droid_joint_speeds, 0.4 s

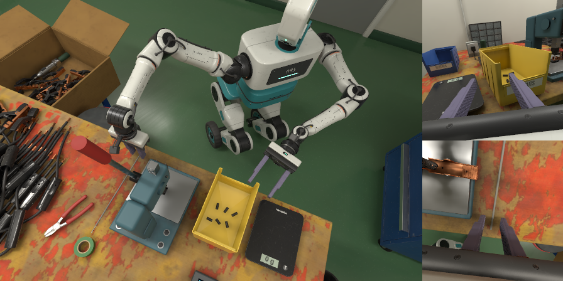R joints 19 127 -47 74 -50 80 4, 222 -704 778, 0 0 -100, -71 -71 0, 35. L joints 91 -7 -98 76 6 -22 -88, 537 -331 835, 48 -87 -14, -87 -49 3, 75. Torso joints 83. Camera 687 -640 1659, -41 23 -88, 38 92 6

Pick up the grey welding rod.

[0.02, -0.03, -0.06, 0.05, -0.02, -0.08, 0.02, 0.73, -0.03, -0.38, -0.04, -0.60, 0.04, 0.17, 0.01, 0.42, 0.000]
